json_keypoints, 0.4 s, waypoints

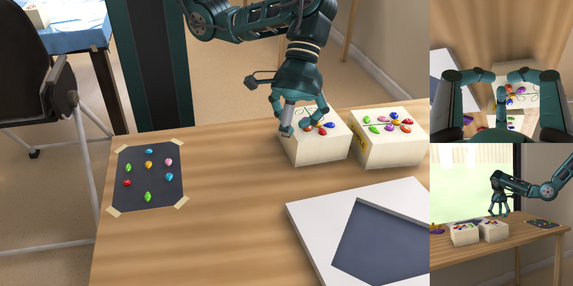R 515 222 854, 0 1 -100, -73 68 0, 24, tips 0 -20 137, 17 10 137, -18 10 137. Base. Camera 1018 -75 1299, -74 18 -64, 28 96 -5
{"arm": {"points": [514.0, 220.7, 974.5, 530.6, 206.8, 854.4, 498.4, 236.7, 854.5], "thumb": [0.0, -20.4, 136.5], "index": [17.4, 10.0, 136.8], "middle": [-17.7, 10.2, 136.9]}, "base": [0.0, 0.0, 0.000]}

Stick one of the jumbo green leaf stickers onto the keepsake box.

{"arm": {"points": [516.9, 102.7, 972.6, 534.1, 87.6, 852.6, 500.2, 117.6, 852.6], "thumb": [0.0, -20.7, 136.7], "index": [17.5, 9.9, 136.9], "middle": [-18.1, 10.7, 136.9]}, "base": [0.1, 0.0, 0.000]}
